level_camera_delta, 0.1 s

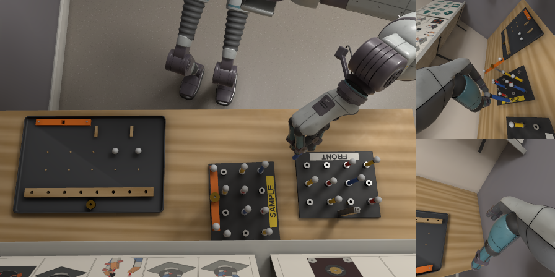R -646 837 318, 0 100 0, -47 0 -88, 119, tips 21 -14 152, 30 130 154, 6 130 155. L 235 889 226, 5 91 -41, 91 13 40, 2, tips 19 -42 153, 24 -74 155, 9 -56 78. Camera 1154, 0 96 27, 100 0 0

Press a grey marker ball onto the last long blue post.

R500500500500500500500i500500500m500500500 L544537504501500500498t502488497i502512496
